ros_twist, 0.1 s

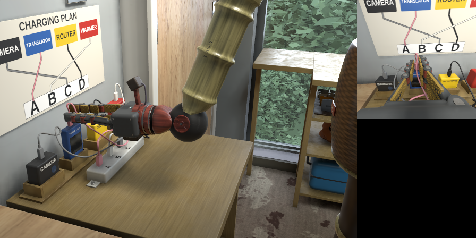R 811 352 136, 99 -8 -9, -8 -100 0, 12. Base. Camera 378 1036 457, 24 -89 -39, -96 -26 1

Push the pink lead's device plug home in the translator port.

twist: {linear: {x: 0.003, y: -0.001, z: -0.011}, angular: {x: -0.05, y: 0.10, z: 0.09}}
gripper: {position: 0.000}
cmd_vel: {linear: {x: 0.000, y: 0.000}, angular: {z: 0.00}}
